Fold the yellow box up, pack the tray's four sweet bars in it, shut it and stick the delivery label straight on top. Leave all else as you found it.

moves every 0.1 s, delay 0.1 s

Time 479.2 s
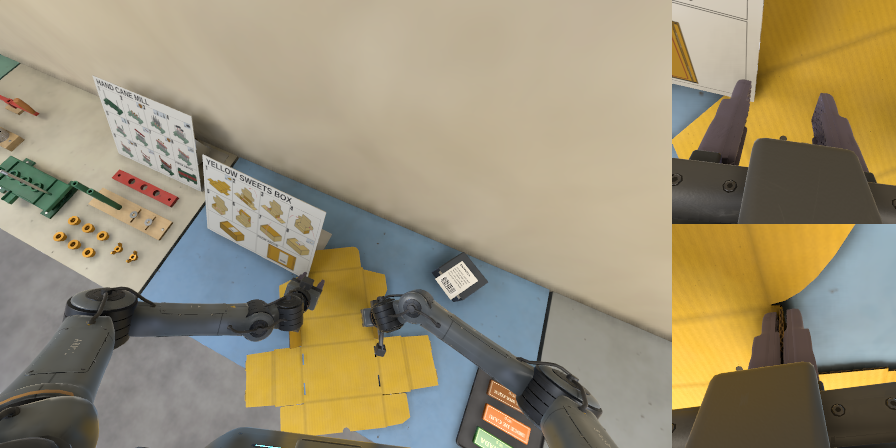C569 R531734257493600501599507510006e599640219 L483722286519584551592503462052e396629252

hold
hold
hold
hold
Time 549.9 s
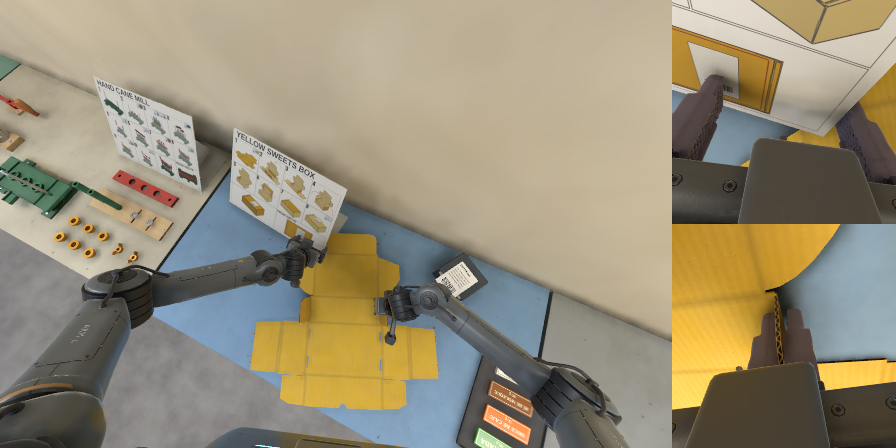C569 R539734265489599503599511498007e604638218 L480727317516584552592507460094e403627260

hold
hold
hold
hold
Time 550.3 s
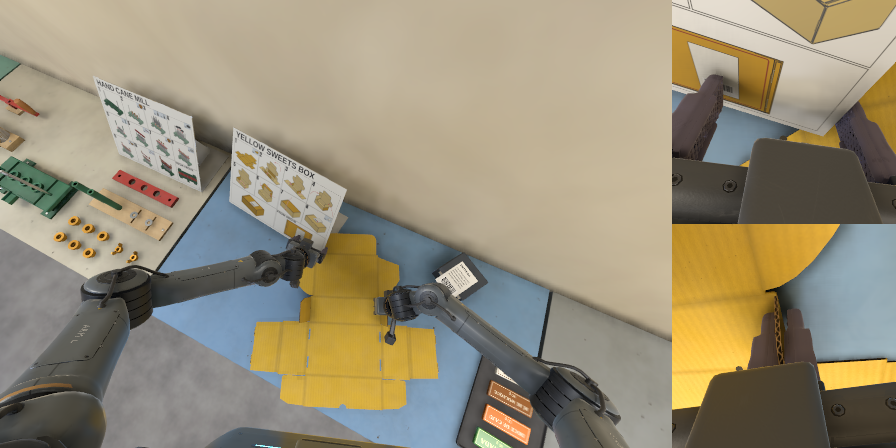C569 R539734265489599503599511498007e604638218 L480727317517584552592506460094e403627260

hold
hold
R515504489499502495500
hold
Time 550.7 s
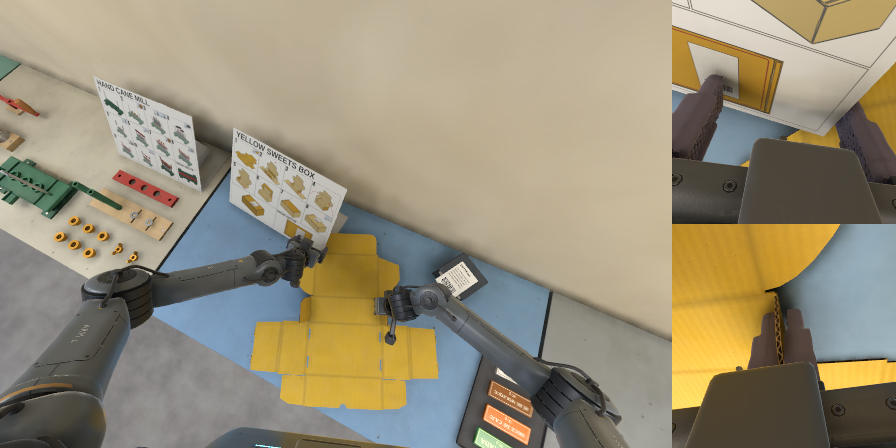C569 R539734265489599503599511498007e604638218 L480727317516584552592507460094e403627260

hold
L484507511
hold
hold
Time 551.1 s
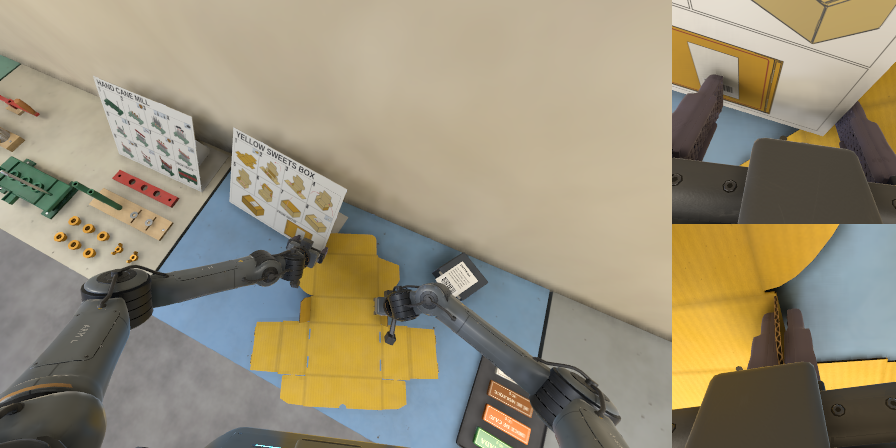C569 R539734265489599503599511497007e604638218 L480727317517584552592506460094e403627260

hold
hold
hold
hold
hold
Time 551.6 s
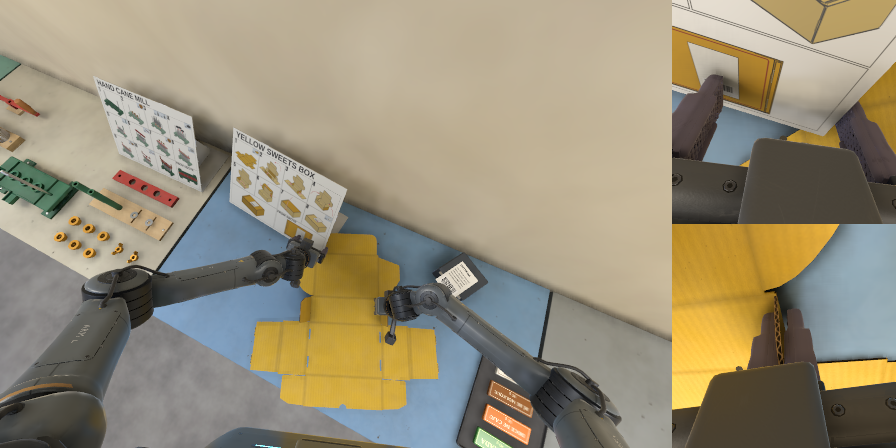C569 R539734265489599503599511497007e604638218 L480727317516584552592507460094e403627260

hold
hold
hold
hold
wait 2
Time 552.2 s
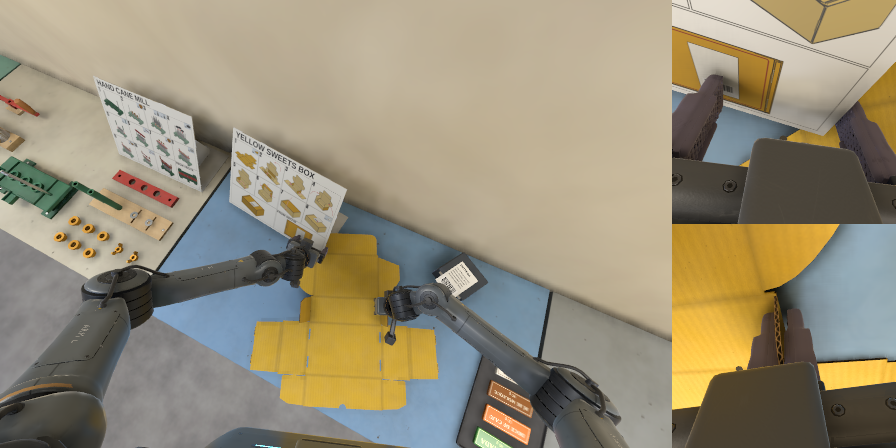C569 R539734265489599503599511497007e604638218 L480727317516584552592507460094e403627260

hold
hold
hold
hold
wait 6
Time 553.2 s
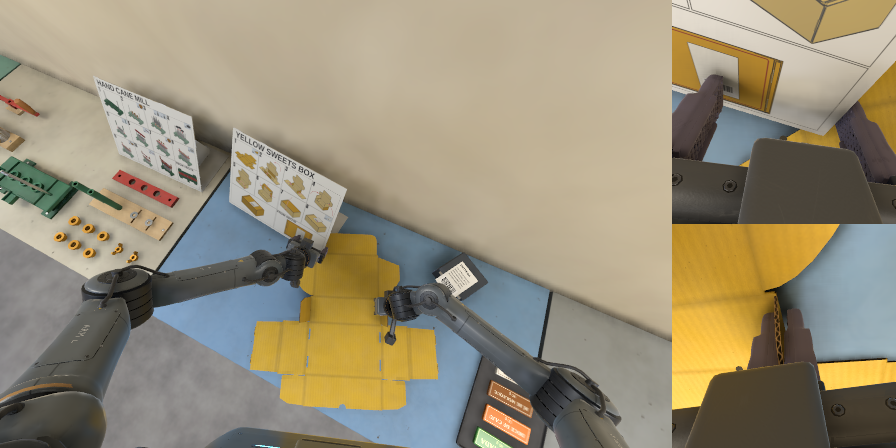C569 R539734265489599503599511497007e604638218 L480727317516584552592507460094e403627260

hold
R516504489
hold
hold
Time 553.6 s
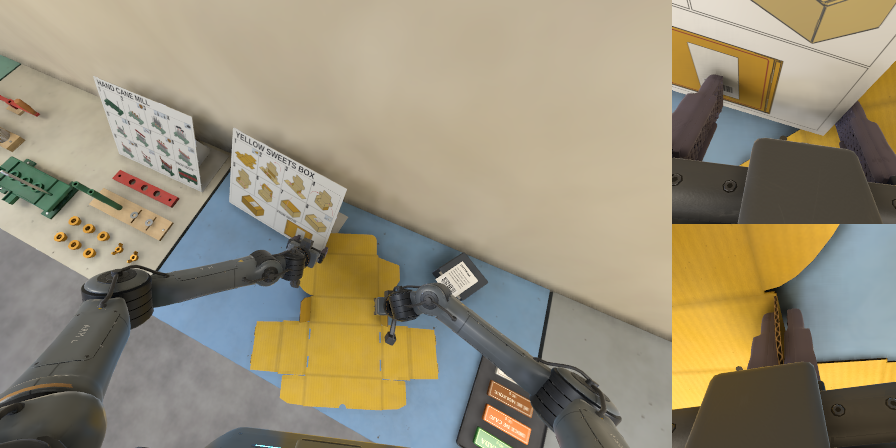C569 R539734265489599503599511497007e604638218 L480727317517584552592507460094e403627260

hold
hold
hold
hold
hold
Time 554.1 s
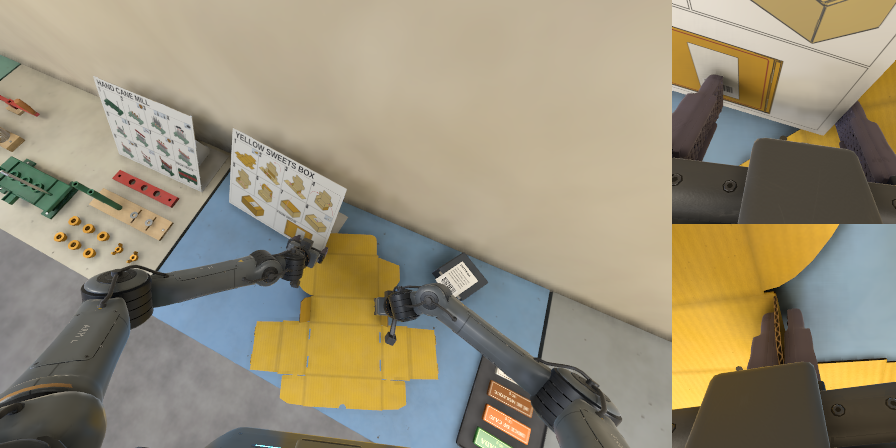C569 R539734265489599503599511497008e604638218 L480727317517584552592506460094e403627260

hold
hold
hold
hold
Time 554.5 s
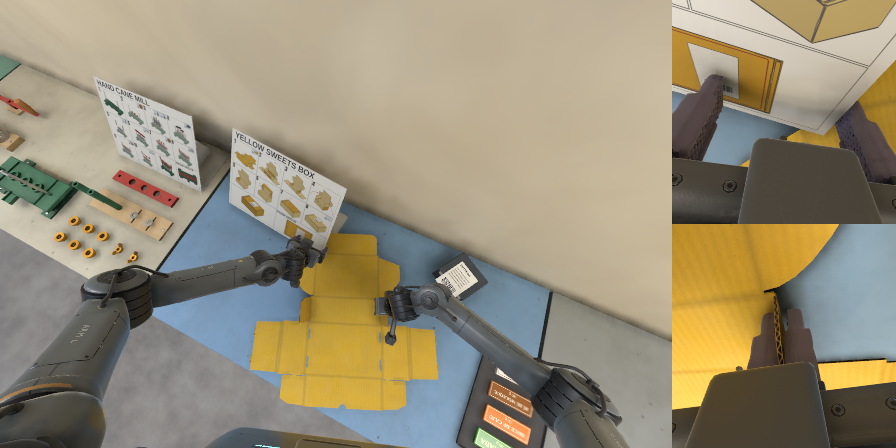C569 R539734265489599503599511497008e604638218 L480727317517584552592506460094e403627260

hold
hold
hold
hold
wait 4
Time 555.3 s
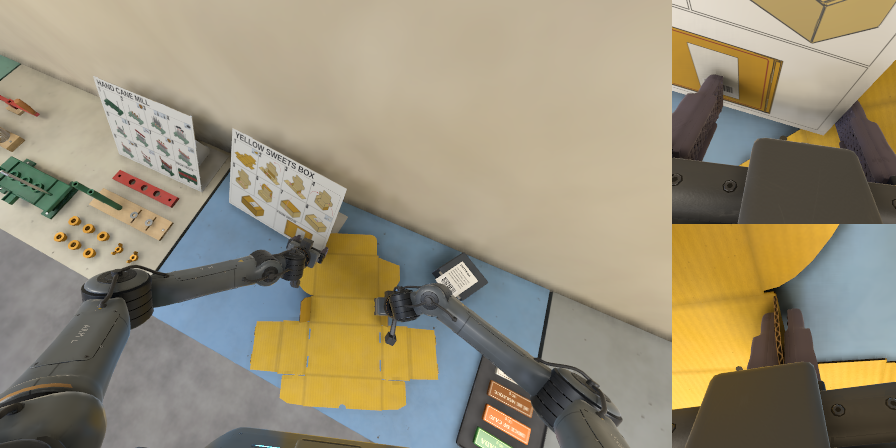C569 R539734265489599503599511497008e604638218 L480727317517584552592506460094e403627260

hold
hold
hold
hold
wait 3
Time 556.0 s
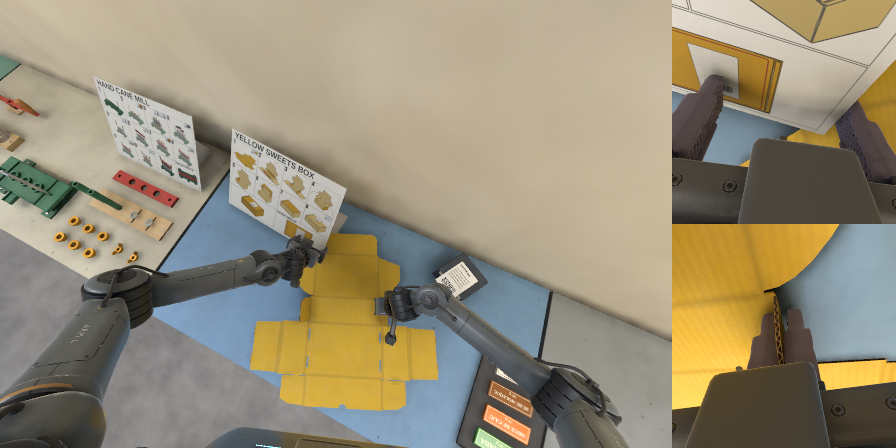C569 R539734264489599503599511497008e604638218 L480727317517584552592506460094e403627260

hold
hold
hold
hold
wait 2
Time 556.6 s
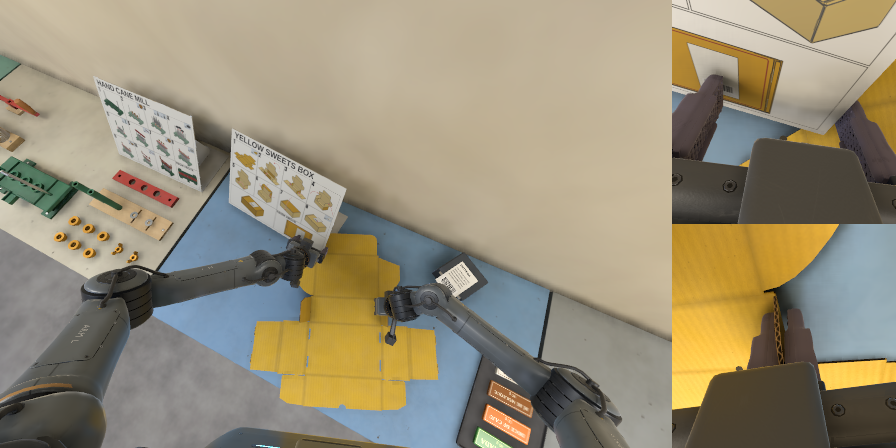C569 R539734265489599503599511497008e604638218 L480727317517584552592506460094e403627260

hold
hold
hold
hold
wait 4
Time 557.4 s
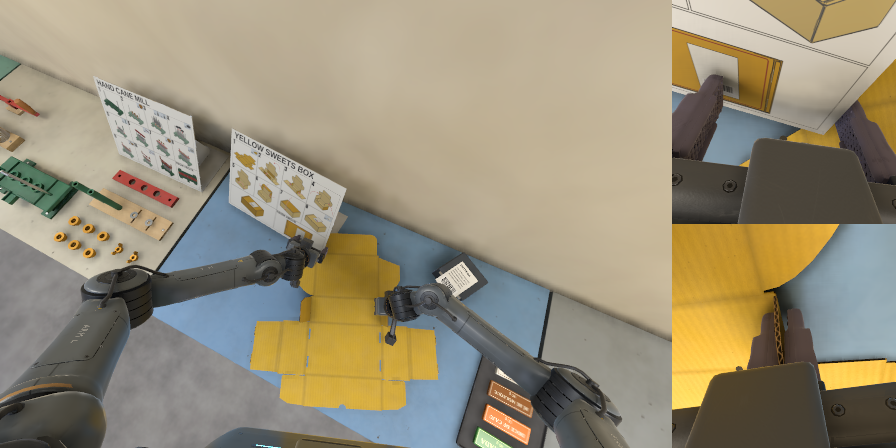C569 R539734265489599503599511497008e604638218 L480727317517584552592506460094e403627260

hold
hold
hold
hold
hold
